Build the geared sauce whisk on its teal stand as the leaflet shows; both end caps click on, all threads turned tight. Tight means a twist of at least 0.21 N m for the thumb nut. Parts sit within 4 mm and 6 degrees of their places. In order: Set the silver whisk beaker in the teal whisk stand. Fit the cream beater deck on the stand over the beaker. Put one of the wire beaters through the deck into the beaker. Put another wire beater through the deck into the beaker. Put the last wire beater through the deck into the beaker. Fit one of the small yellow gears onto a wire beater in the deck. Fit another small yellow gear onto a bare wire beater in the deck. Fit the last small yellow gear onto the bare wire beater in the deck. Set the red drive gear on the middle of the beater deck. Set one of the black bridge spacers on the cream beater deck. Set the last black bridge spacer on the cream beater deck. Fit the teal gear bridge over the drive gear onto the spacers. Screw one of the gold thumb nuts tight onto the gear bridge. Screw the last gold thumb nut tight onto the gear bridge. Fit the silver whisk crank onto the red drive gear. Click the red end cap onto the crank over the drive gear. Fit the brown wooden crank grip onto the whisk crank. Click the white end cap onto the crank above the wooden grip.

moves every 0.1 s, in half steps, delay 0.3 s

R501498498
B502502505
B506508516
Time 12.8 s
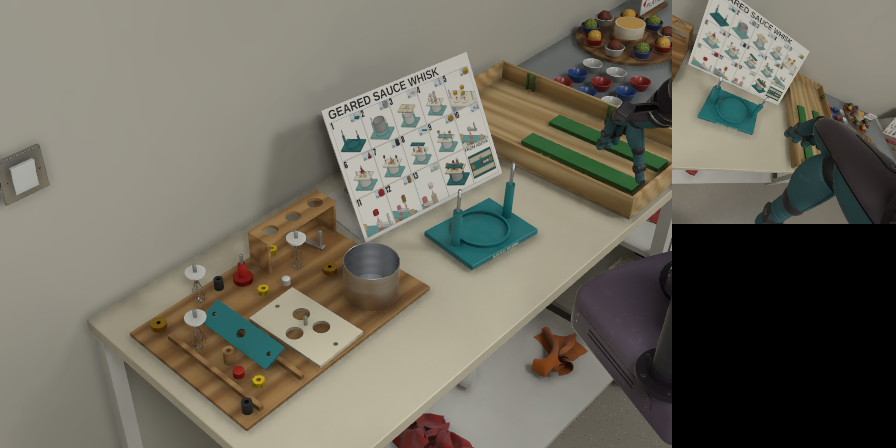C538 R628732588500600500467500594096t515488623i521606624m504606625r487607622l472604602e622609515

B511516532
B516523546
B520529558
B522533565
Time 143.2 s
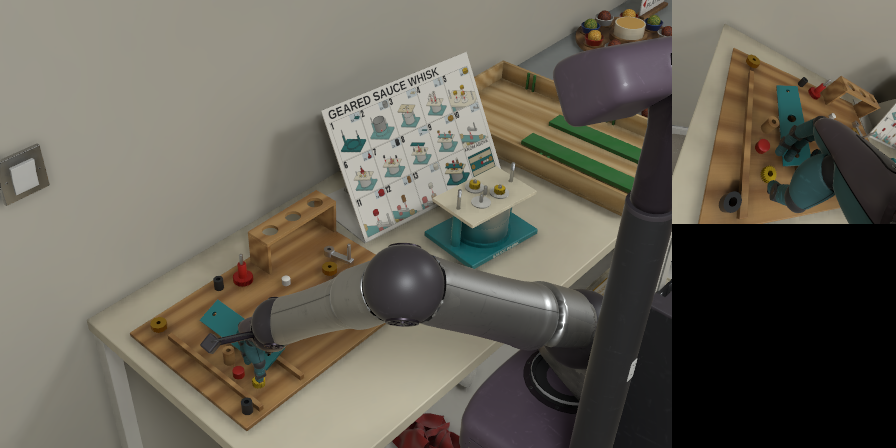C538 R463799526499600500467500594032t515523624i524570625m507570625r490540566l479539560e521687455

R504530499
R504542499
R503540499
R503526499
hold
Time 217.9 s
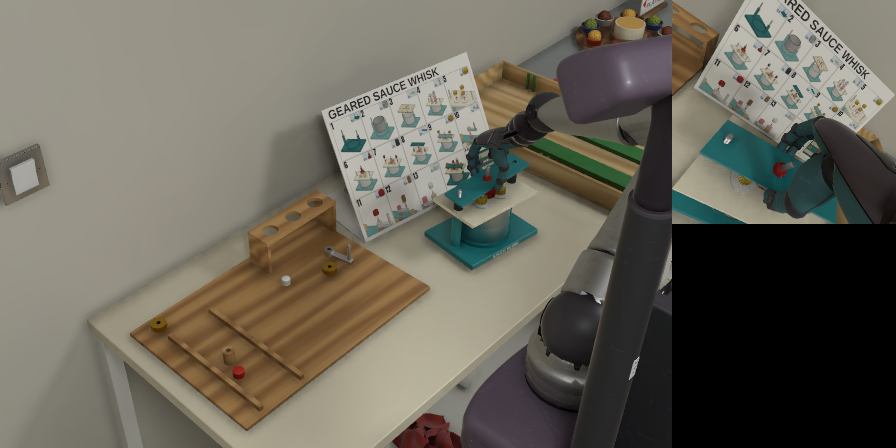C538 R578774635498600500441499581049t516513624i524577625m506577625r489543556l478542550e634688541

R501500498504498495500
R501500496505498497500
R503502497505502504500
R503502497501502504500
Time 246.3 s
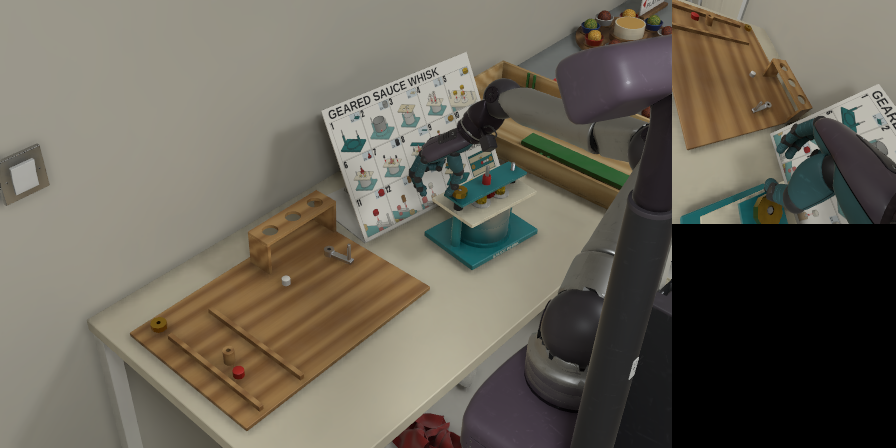C538 R552773625500600499400500508032t519527623i523574625m507575625r490540566l478539559e631709556

R513500462500490500500t500486502
R490498442500490500500t502491501e523490482
R468498443501492498500t502498500e512490489
R457500457500492500500t504504500e496494501
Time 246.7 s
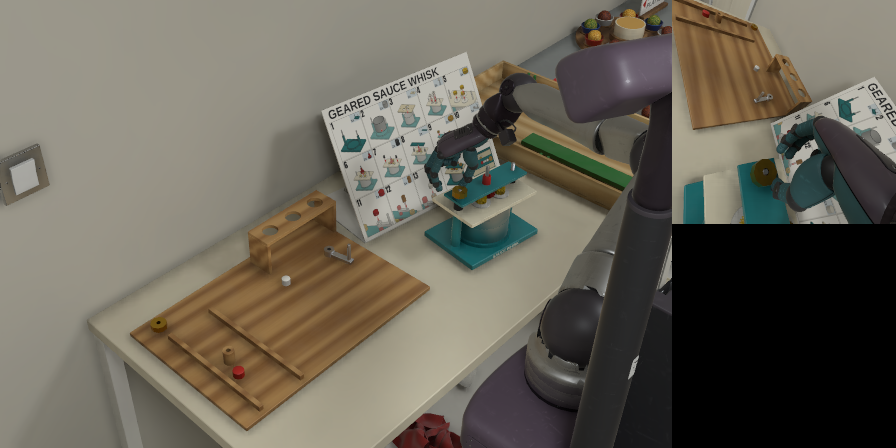C538 R560773627499600500400499504035t512524624i523574625m507575625r490540566l478539559e633710554

R467500466500492500500t505508500e496494501
R487498468500492500500t504513499e506498496
R524498485500492500500t501508499e515504492
R549498506500492500500t499502500e517512493
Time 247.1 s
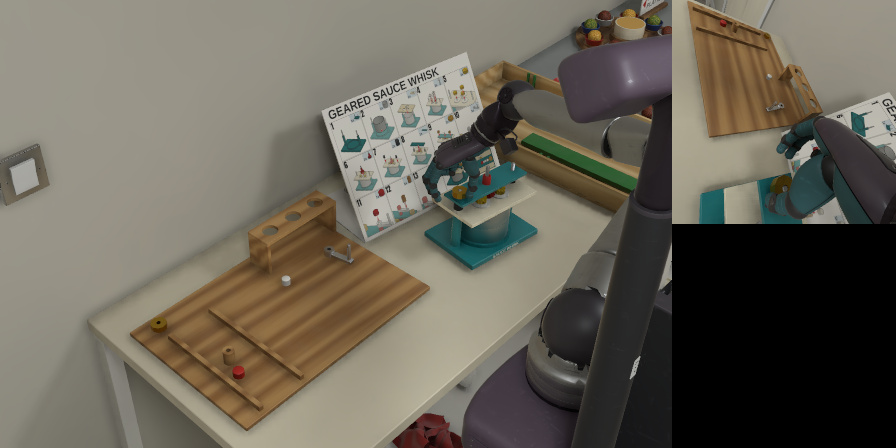C538 R557773618500600500400500498050t513509625i523574625m507575625r490540566l478539559e636708552

R547498530499494502500t499499500
R532498549
R515498539500498500500
R504498518
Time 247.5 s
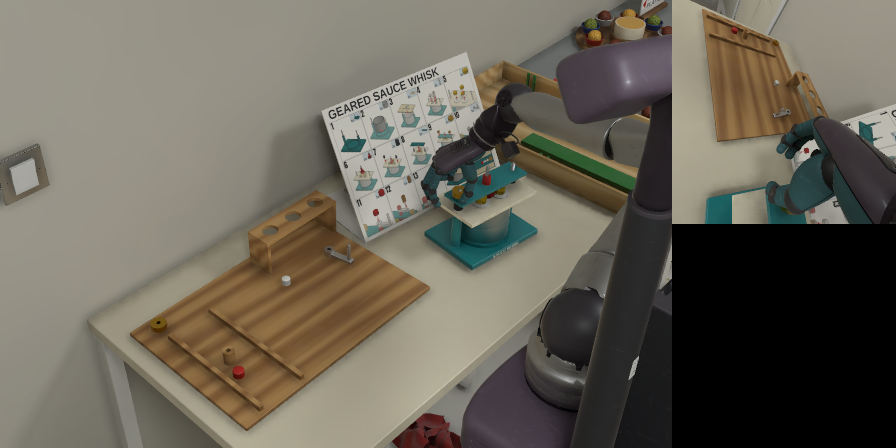C538 R559773616500600500400500492038t516521624i523574625m507575625r490540566l478539559e638710551

hold
R501498498
hold
Rt499504500i500496500m499495500
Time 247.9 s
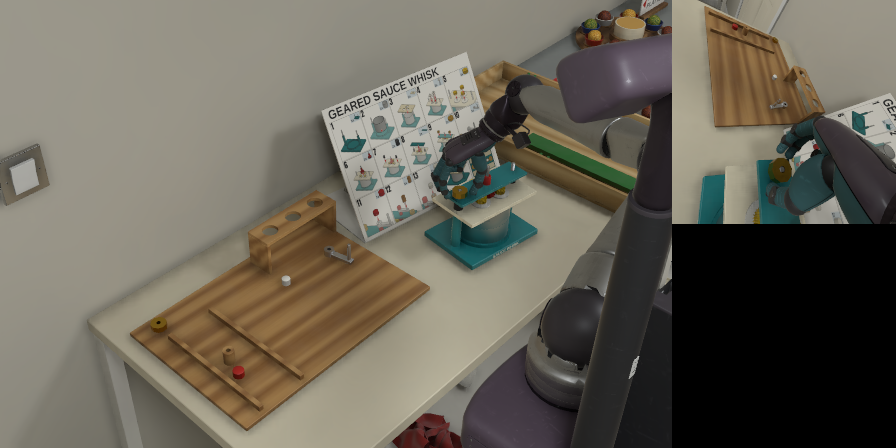C538 R562773622500600500400499491039t516520624i523574625m507575625r490540566l478539559e636712553

hold
Ri500496500m500495500
Rt500503500i500496500m500495500
Rt500503500i500496500m500495500
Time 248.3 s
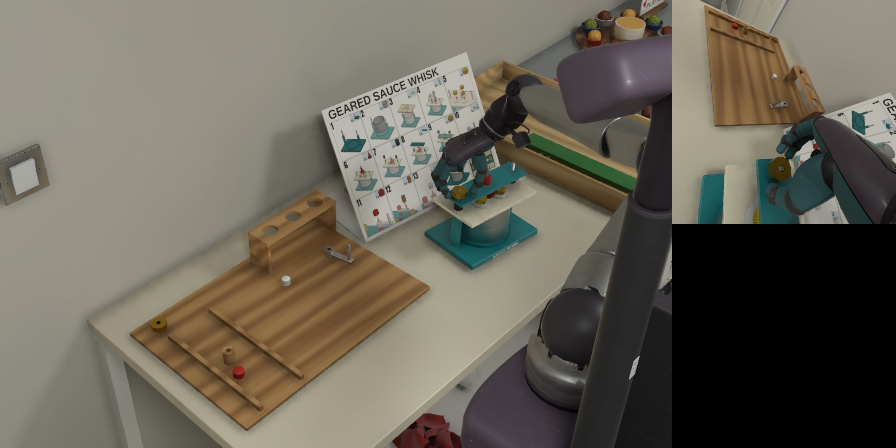C538 R562773622500600500400500491035t515522624i523572625m506572625r490540566l478539559e635712554

Rt500503500i500496500m500495500
Rt500499500i500496500m500500499
Ri500498500m500501499
Rt501508498i500498499m500495498r500500499
